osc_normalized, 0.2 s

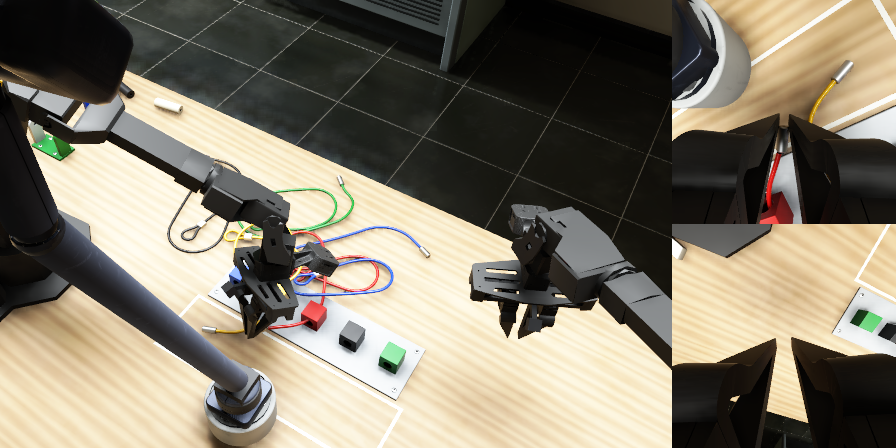R 224 -300 149, -1 -1 -100, -39 92 0, 14. L 106 48 37, -37 1 -93, 55 81 -21, 8. Camera -313 -285 893, 59 28 -75, 47 -88 3

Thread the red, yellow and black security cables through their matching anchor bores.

[0.000, 0.000, 0.000, 0.000, 0.000, 0.000, 0.59, -0.078, 0.169, 0.034, -0.123, 0.052, -0.233, 0.89]
